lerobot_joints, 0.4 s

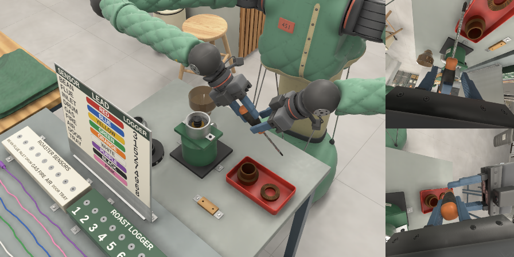R joints 100 40 -91 118 114 -52 67, 632 62 216, -7 66 -75, -8 74 66, 28. L joints 116 57 -112 126 -59 41 152, 629 92 205, 7 -70 -71, 99 10 0, 56. Torso joints 513. Camera 1343 394 989, -55 -42 -72, -56 83 -5
{"right_j1.pos": 100.2, "right_j2.pos": 39.6, "right_j3.pos": -90.7, "right_j4.pos": 118.3, "right_j5.pos": 113.9, "right_j6.pos": -52.0, "right_j7.pos": 67.4, "right_grip.pos": 26, "left_j1.pos": 116.4, "left_j2.pos": 56.6, "left_j3.pos": -111.6, "left_j4.pos": 126.0, "left_j5.pos": -58.5, "left_j6.pos": 40.5, "left_j7.pos": 151.7, "left_grip.pos": 51, "t1.pos": 513.3}

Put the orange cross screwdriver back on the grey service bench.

{"right_j1.pos": 100.2, "right_j2.pos": 39.6, "right_j3.pos": -90.7, "right_j4.pos": 118.3, "right_j5.pos": 113.9, "right_j6.pos": -51.9, "right_j7.pos": 67.4, "right_grip.pos": 17, "left_j1.pos": 115.9, "left_j2.pos": 55.7, "left_j3.pos": -112.2, "left_j4.pos": 126.3, "left_j5.pos": -59.9, "left_j6.pos": 38.9, "left_j7.pos": 152.6, "left_grip.pos": 16, "t1.pos": 513.4}
